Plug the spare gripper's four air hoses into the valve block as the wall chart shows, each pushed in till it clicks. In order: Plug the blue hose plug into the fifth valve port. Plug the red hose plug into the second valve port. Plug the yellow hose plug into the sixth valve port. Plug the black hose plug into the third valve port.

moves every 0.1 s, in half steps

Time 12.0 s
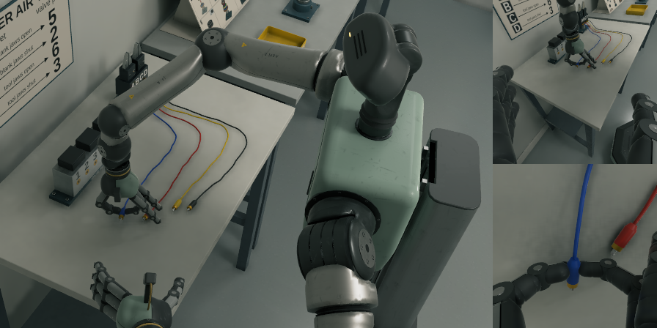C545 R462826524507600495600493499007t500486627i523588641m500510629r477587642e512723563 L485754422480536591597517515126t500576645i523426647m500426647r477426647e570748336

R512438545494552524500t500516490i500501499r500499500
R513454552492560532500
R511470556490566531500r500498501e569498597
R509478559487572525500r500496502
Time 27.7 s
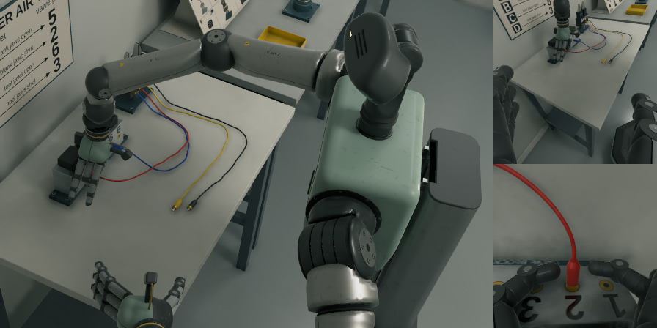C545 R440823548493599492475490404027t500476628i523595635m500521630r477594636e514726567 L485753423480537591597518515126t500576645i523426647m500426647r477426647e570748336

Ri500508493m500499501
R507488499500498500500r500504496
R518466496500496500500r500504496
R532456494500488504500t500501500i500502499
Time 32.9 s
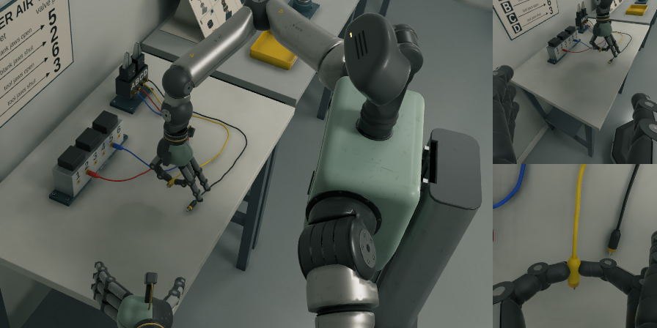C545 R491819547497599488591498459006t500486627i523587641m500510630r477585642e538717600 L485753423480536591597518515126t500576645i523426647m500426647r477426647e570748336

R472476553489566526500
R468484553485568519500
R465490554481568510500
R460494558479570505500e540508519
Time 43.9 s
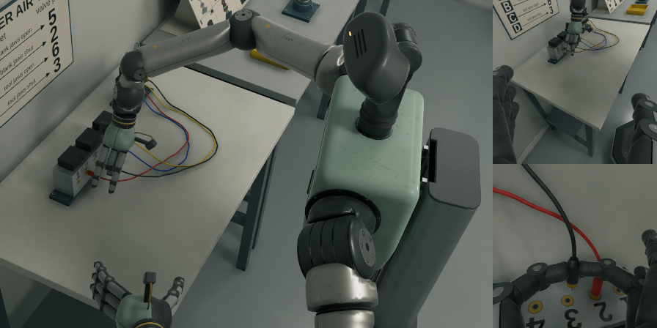C545 R451822554486596474477472407006t500486627i523579645m500510629r477578645e530727591 L484754423480537591597517515126t500576645i523426647m500426647r477426647e570748336

R477512513500504500500
R496502507
hold
hold
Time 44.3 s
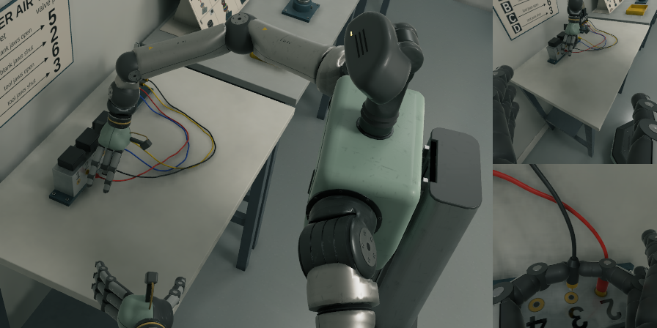C545 R449823555486596474477472407006t500486627i523579645m500510629r477578645e527728588 L485753423480537591597518515126t500576645i523426647m500426647r477426647e570748336

hold
Ri500499500m500475482
hold
hold
hold
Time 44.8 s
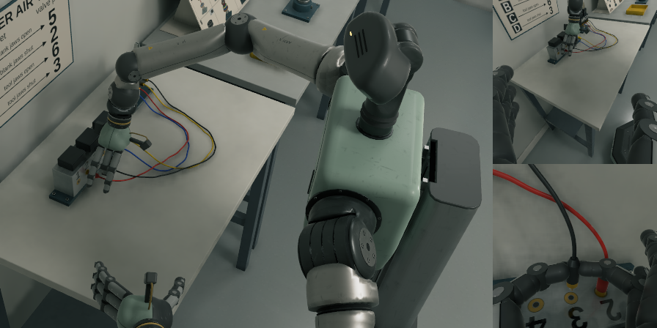C545 R449823555486596475477472407006t500486627i523578645m500510630r477578645e527728588 L485753423480537591597518515126t500576645i523426647m500426647r477426647e570748336

R495500504
R488500505
R486500506
R485498508
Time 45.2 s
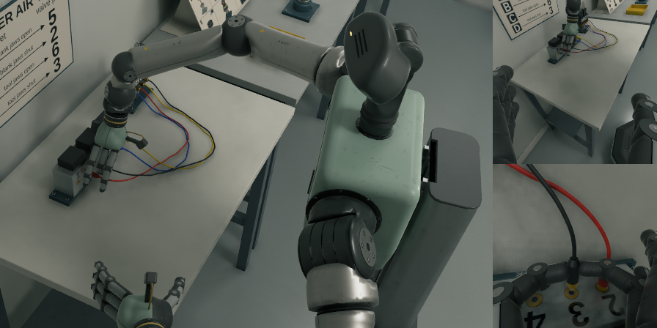C545 R446824556486596474477472407006t500486627i523578645m500510630r477578645e526728586 L485753423480537591597518515126t500576645i523426647m500426647r477426647e570748336

R484496509
R480496508
R475494509501500503500
R472494510502500505500
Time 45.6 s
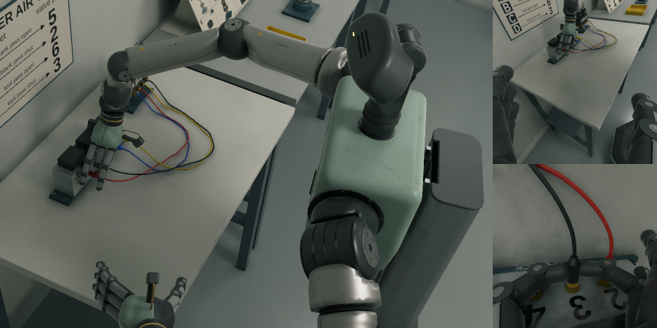C545 R443823557486596475477472407006t500486627i523578645m500510630r477578645e523728582 L486753422480536591597518515126t500576645i523426647m500426647r477426647e570748336

R474494511t500515491m500474479
R483496507
R491496504500500500500
R502498501
R505498498498500499500
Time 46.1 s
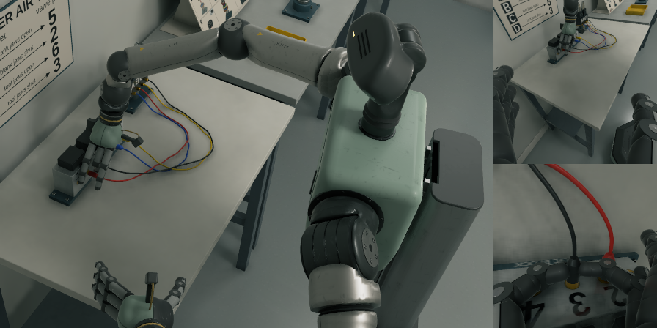C545 R443823557485596475477472407006t500486627i523578645m500510629r477578645e523728583 L485753423480536591597518515126t500576645i523426647m500426647r477426647e570748336

R508498497
hold
hold
hold
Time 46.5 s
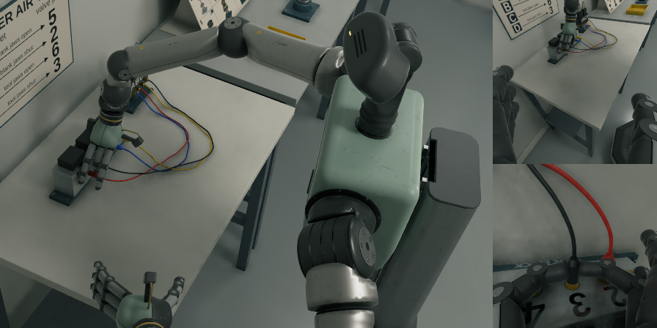C545 R443823557486596475477472407006t500486627i523578645m500510630r477578645e524728584 L485753423480537591597518515126t500576645i523426647m500426647r477426647e570748336

R505500498
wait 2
Rt500508495m500485491
Rt500500499m500499500
Rt500499500m500499500
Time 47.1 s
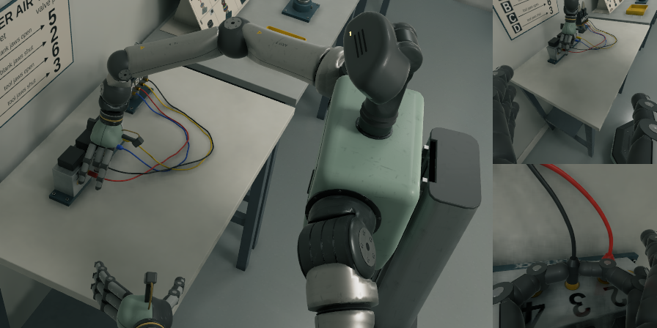C545 R443823557486596475477472407008t500485627i523578645m500510630r477578645e524728584 L485753423480537591597518515126t500576645i523426647m500426647r477426647e570748336

Rm500500499
Rt500499500m500500499
hold
Rt500495500i500502499m500504500r500502499
Rt500492502i500512493m500509500r500512494
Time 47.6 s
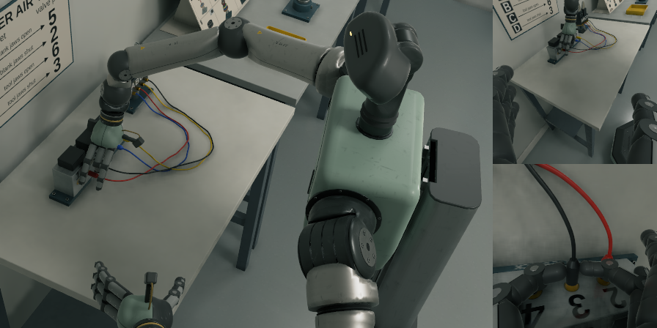C545 R444823557486596475477472407012t500482627i523578645m500512630r477578645e524728584 L485753423480537591597518515126t500576645i523426647m500426647r477426647e570748336

Rt500491502i500517491m500511500r500517491
Rt500496501i500516490m500506500
Rt500500501i500514490m500502501r500513491
Rt500503500i500506495r500509493
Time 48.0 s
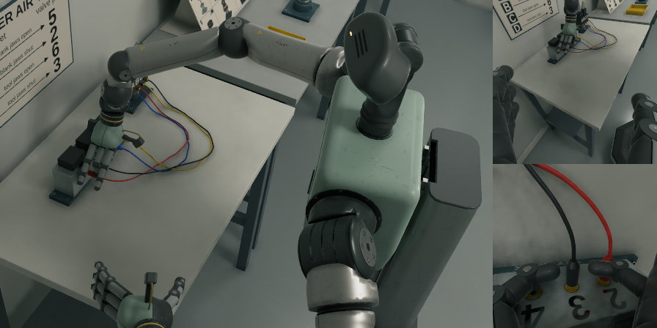C545 R444823557486596475477472407027t500476628i523595636m500521630r477595636e524728584 L485753423480537591597518515126t500576645i523426647m500426647r477426647e570748336

R507488499i500504497r500507494
R511468497504500502500m500499500r500504496
R519446494508502506500i500504497r500502498
R532426487513502509500i500504496r500504497
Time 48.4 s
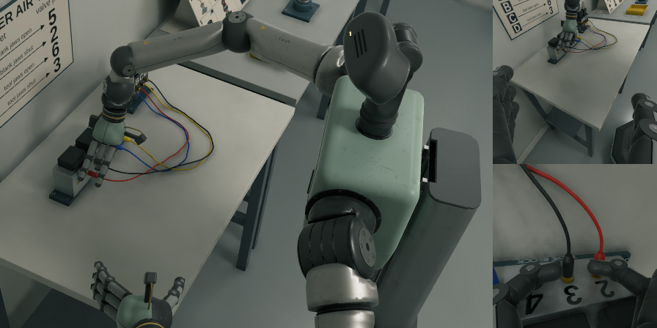C545 R446817556484596477477474406024t500478628i523598633m500520631r477599632e527725588 L485753423480537591597518515126t500576645i523426647m500426647r477426647e570748336

R550420479519504512500t500496501i500504496m500504500r500504496e539452546
R565428471522504514500t500492501m500508500e538460540
R576438468522504514500t500489501i500502498m500511500r500501499e532466533
R577444466520504513500t500489501m500510501e521474520
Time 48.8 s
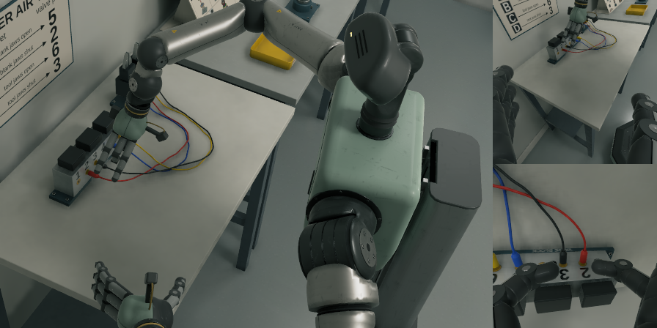C545 R459801550473596494476487404036t500473629i523598633m500526631r477602629e535716598 L485753423480536591597517515126t500576645i523426647m500426647r477426647e570748336

R563452470517502511500e510476507
R548466478513502509500i500505495e504474502
R532482487509502505500e496480495
R514492496e494490495
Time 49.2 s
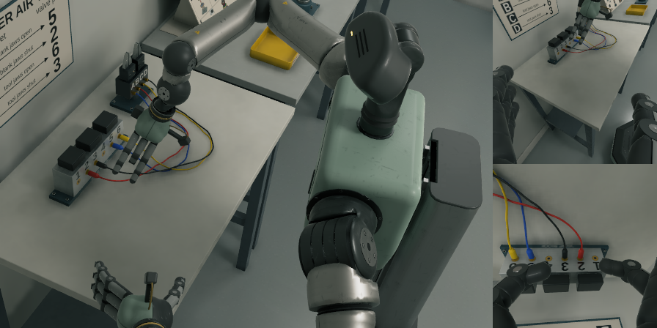C545 R469793545465594504475495403049t500466630i523597634m500533632r477603629e537710599 L485753423480536591597518515126t500576645i523426647m500426647r477426647e570748336

Re497496496
Le498498499
hold
hold
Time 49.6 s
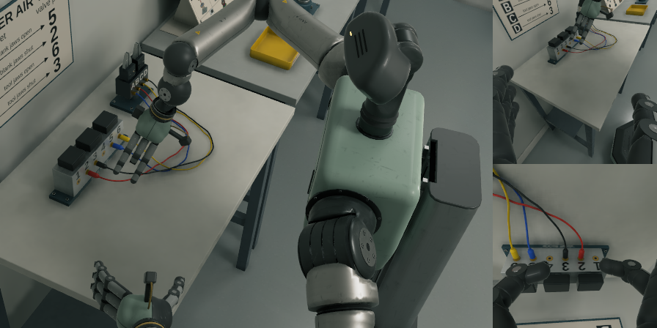C545 R469793545466594505475495403050t500465630i523598633m500533632r477602629e537709599 L485753423480537591597518515126t500576645i523426647m500426647r477426647e570748336

hold
hold
R502498501
hold
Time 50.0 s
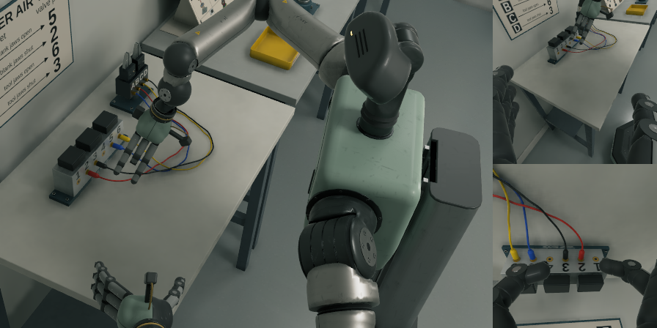C545 R469793545466594505475496403050t500465630i523598633m500533632r477602629e537709599 L485753423480537591597518515126t500576645i523426647m500426647r477426647e570748336

hold
hold
hold
hold
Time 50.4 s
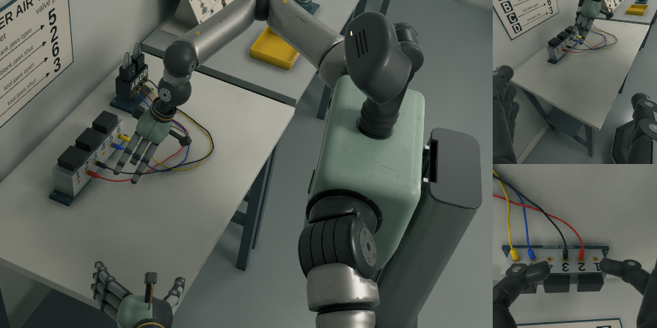C545 R469793545466594504475496403050t500465630i523598633m500533632r477602629e537709599 L485753423480537591597518515126t500576645i523426647m500426647r477426647e570748336

done
